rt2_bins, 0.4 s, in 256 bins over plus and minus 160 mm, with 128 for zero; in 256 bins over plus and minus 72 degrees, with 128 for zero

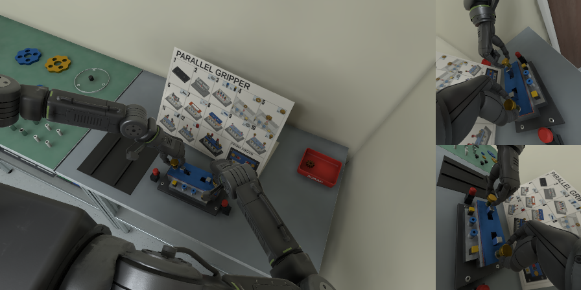R 442 -199 97, -1 -1 -100, 81 58 -2, 10, tips 11 24 104, 13 56 106, 5 36 57, -8 34 51, -18 33 46. L 461 -56 95, 0 2 -100, -18 98 2, 9, tips 14 -25 104, 12 -57 105, 5 -37 58, -8 -34 52, -17 -33 47. Base. Camera 70 -265 876, 53 11 -84, 28 -96 6

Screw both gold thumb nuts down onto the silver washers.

0 128 128 128 128 128 57 255 128 124 129 127 132 129 128 128 127 128 128 127 128 128 127 128 128 128 128 128 57 255 128 132 129 127 124 129 128 128 127 128 128 127 128 128 127 128 128 128
